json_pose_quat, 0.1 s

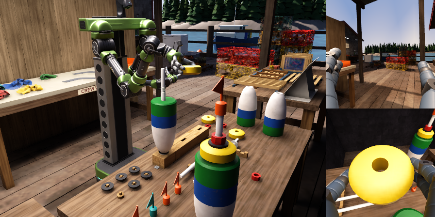R 800 -309 505, 88 -20 -42, -17 -98 11, 93, tips 0 -55 145, 12 54 147, -12 55 147. L 179 441 311, -39 84 38, 88 46 -12, 126, tips 0 75 145, 12 -74 147, -12 -74 147. Base. Camera 1413 -1288 726, -58 74 -34, 79 62 -1
{"right": {"position": [0.800, -0.309, 0.505], "rotation": [0.092, 0.842, -0.040, 0.530], "gripper": 0.093, "thumb": [0.000, -0.055, 0.145], "index": [0.012, 0.054, 0.147], "middle": [-0.012, 0.055, 0.147]}, "left": {"position": [0.179, 0.441, 0.311], "rotation": [0.729, -0.329, -0.448, -0.399], "gripper": 0.126, "thumb": [0.000, 0.075, 0.145], "index": [0.012, -0.074, 0.147], "middle": [-0.012, -0.074, 0.147]}, "base": [0.000, 0.000, 0.000]}

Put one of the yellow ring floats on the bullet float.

{"right": {"position": [0.777, -0.357, 0.545], "rotation": [0.085, 0.852, -0.099, 0.506], "gripper": 0.078, "thumb": [0.000, -0.038, 0.146], "index": [0.012, 0.041, 0.147], "middle": [-0.012, 0.039, 0.147]}, "left": {"position": [0.178, 0.440, 0.311], "rotation": [0.728, -0.329, -0.449, -0.400]}}
